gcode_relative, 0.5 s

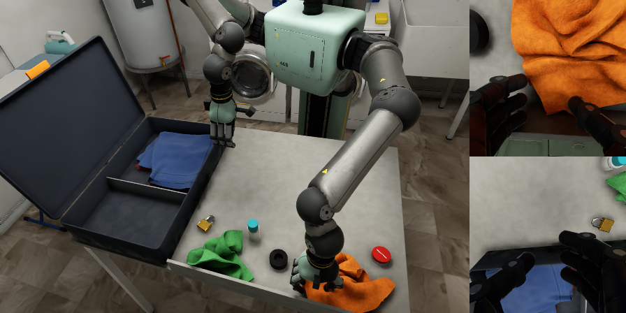R 518 7 260, 0 -1 -100, 92 39 0, 26, tips 0 -23 145, 23 21 147, 0 21 147, -23 21 146. L 659 416 63, -1 0 -100, -41 91 0, 44, tips 0 31 145, 23 -30 146, 0 -30 147, -23 -30 147. Base. Camera 974 529 853, -48 -53 -70, -67 74 -10

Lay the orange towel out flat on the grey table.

T1 G91 G1 X0.0 Y0.0 Z0.0 A0.0 B0.0 C0.0 S26.5
T2 G91 G1 X3.5 Y2.2 Z-31.7 A0.0 B0.0 C0.0 S44.0
